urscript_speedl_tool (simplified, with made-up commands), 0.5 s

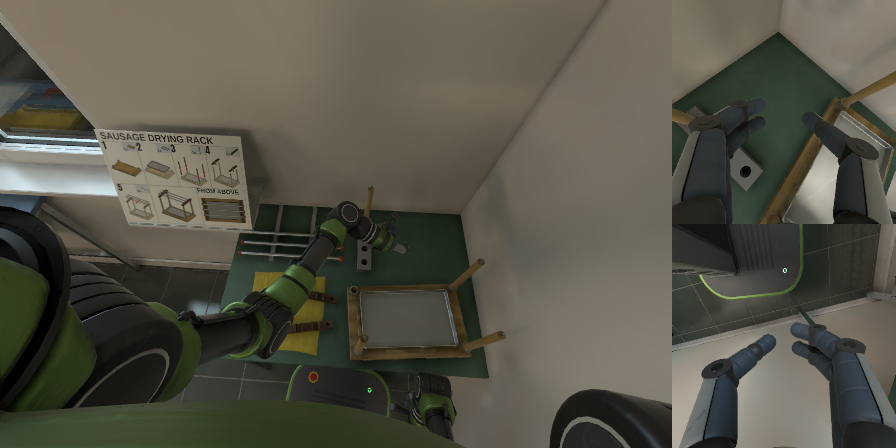R 230 1075 -40, 1 100 7, 20 -7 98, 16, tips 0 -18 145, 12 16 146, -12 16 146. L 201 825 428, 64 70 32, 55 -12 -83, 40, tips 0 29 145, 12 -28 147, -12 -28 147. Base. Camera 1825, 0 86 50, 100 0 0

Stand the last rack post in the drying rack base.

right: speedl(in_tool([0.001, 0.000, 0.000, 0.00, 0.00, 0.00]), a=5)
right: rq_move(223)
right: set_thumb([0.000, 0.000, 0.000])
right: set_index([0.000, 0.000, 0.000])
right: set_middle([0.000, 0.000, 0.000])
left: speedl(in_tool([-0.018, -0.222, -0.060, 0.12, 0.57, 0.10]), a=5)
left: rq_move(174)
left: set_thumb([0.000, 0.000, 0.000])
left: set_index([0.000, 0.000, 0.000])
left: set_middle([0.000, 0.000, 0.000])
set_base([0.000, 0.000, 0.000])
